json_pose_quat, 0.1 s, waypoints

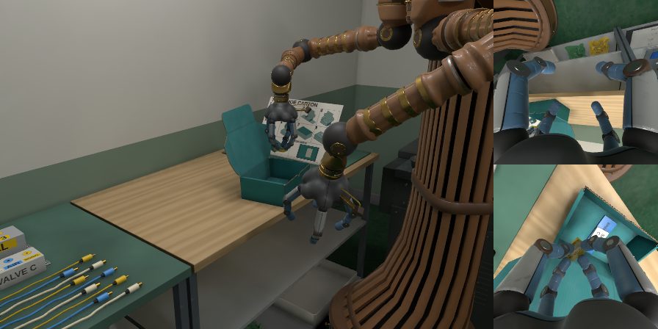R 523 -123 169, -1 -1 -100, 60 80 -1, 16, tips 0 -18 177, 27 -1 178, 0 18 177, -28 0 178. L 422 467 129, 13 -37 -92, 11 93 -36, 109, tips 0 64 179, 64 0 179, 0 -64 179, -65 0 179. Base. Camera 516 1480 642, 9 -94 -33, -100 -9 -1
{"right": {"position": [0.523, -0.123, 0.169], "rotation": [0.001, -0.316, -0.949, 0.005], "gripper": 0.016, "thumb": [0.000, -0.018, 0.177], "index": [0.027, -0.001, 0.178], "middle": [0.000, 0.018, 0.177], "ring": [-0.028, 0.000, 0.178]}, "left": {"position": [0.422, 0.467, 0.129], "rotation": [0.076, 0.044, 0.978, -0.187], "gripper": 0.109, "thumb": [0.000, 0.064, 0.179], "index": [0.064, 0.000, 0.179], "middle": [0.000, -0.064, 0.179], "ring": [-0.065, 0.000, 0.179]}, "base": [0.000, 0.000, 0.000]}

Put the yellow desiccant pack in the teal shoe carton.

{"right": {"position": [0.537, -0.052, 0.159], "rotation": [0.001, -0.245, -0.970, 0.001], "gripper": 0.001, "thumb": [0.000, -0.002, 0.167], "index": [0.002, 0.000, 0.164], "middle": [0.000, -0.005, 0.162], "ring": [-0.002, 0.000, 0.163]}, "left": {"position": [0.422, 0.466, 0.129], "rotation": [0.077, 0.038, 0.979, -0.188], "gripper": 0.110, "thumb": [0.000, 0.065, 0.179], "index": [0.065, 0.000, 0.179], "middle": [0.000, -0.065, 0.179]}, "base": [0.000, -0.001, 0.000]}
